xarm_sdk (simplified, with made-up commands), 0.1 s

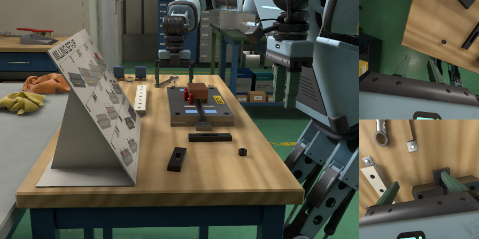R 383 -319 39, 0 0 -100, -99 14 0, 110. L 301 404 162, 0 0 -100, 0 -100 0, 44. Base. Camera 688 1178 375, -20 -93 -30, -98 21 2
right.set_servo_cartesian([382.6, -319.1, 39.1, 179.8, -0.3, -98.3])
right.set_gripper_position(848)
left.set_servo_cartesian([300.9, 404.3, 162.4, -179.8, 0.1, 0.0])
left.set_gripper_position(343)
base.move(0.0, 0.0, 0.0)

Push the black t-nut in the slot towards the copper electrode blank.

right.set_servo_cartesian([382.3, -315.9, 39.1, 179.8, -0.4, -98.3])
left.set_servo_cartesian([301.0, 404.0, 162.7, -179.8, 0.1, 0.0])
